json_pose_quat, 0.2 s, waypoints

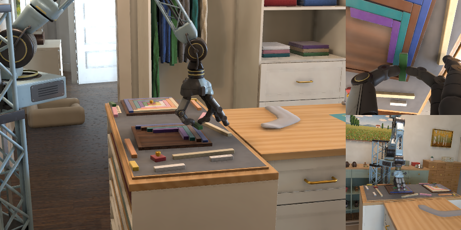R 497 -457 72, 2 -1 -100, 86 -50 2, 12, tips 0 -20 158, 30 105 170, 0 16 160, -30 106 171. Base. Camera -917 -1480 575, 75 60 -26, 63 -78 0
{"arm": {"position": [0.497, -0.457, 0.072], "rotation": [0.009, 0.867, 0.497, 0.005], "gripper": 0.012, "thumb": [0.000, -0.020, 0.158], "index": [0.030, 0.105, 0.170], "middle": [0.000, 0.016, 0.160], "ring": [-0.030, 0.106, 0.171]}, "base": [0.000, 0.000, 0.000]}

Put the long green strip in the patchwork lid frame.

{"arm": {"position": [0.482, -0.407, 0.072], "rotation": [0.010, 0.895, 0.446, 0.005], "gripper": 0.000, "thumb": [0.000, -0.017, 0.157], "index": [0.030, 0.105, 0.171], "middle": [0.000, 0.012, 0.159]}}
